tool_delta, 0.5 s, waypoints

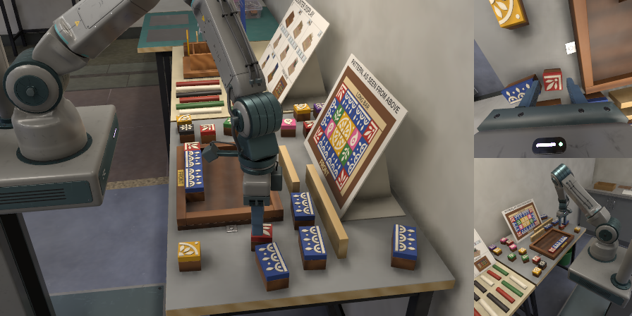R 25 574 721, 0 100 0, 8 0 100, 53. Base. Camera 640, -1 52 86, 100 3 0

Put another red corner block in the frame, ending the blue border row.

R499500529 B500500500
